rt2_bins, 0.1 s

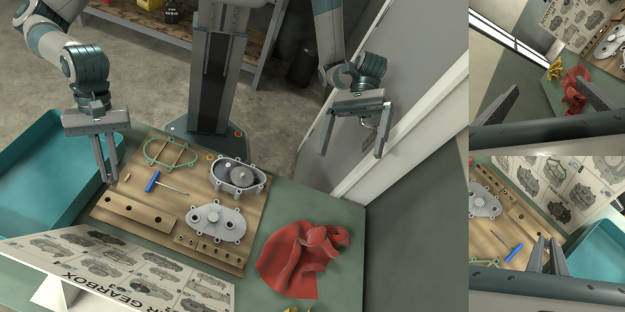R 674 -282 145, 42 11 -90, 26 -97 0, 13. L 643 287 268, 88 -32 -36, -48 -55 -68, 128. Base. Camera 1041 -103 757, -58 17 -79, 4 98 18

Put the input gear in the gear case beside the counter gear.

0 125 147 128 128 128 137 254 128 128 128 128 128 128 0 128 128 128
